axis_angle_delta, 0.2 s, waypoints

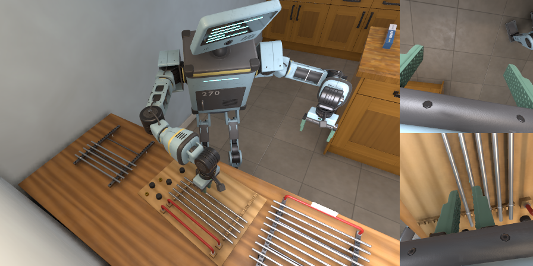R 597 -118 918, -6 -7 -100, 73 -69 0, 18. L 399 402 980, -1 0 -100, -64 -76 1, 110. Base. Camera 1094 -106 1754, -70 -2 -71, 5 100 -8

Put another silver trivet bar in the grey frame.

right position: -0.1 1.9 -4.4; rotation: 0.76 -0.65 0.00 3.9
left position: 0.0 0.0 0.0
base: 0.0 0.0 0.0
